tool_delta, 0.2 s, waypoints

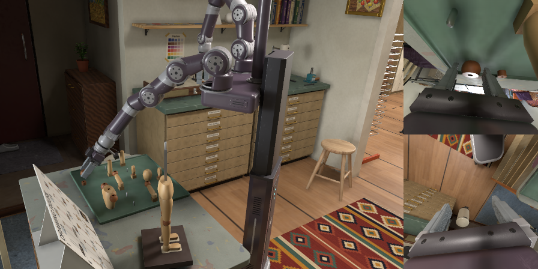R 25 440 1836, 0 100 0, -38 0 -92, 94. L -505 773 1349, -57 79 -22, 37 0 -93, 56. Base. Camera 799, 2 39 92, 100 -4 0

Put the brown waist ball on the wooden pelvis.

R500500500500500500500 L499499500500500500479 B500500500
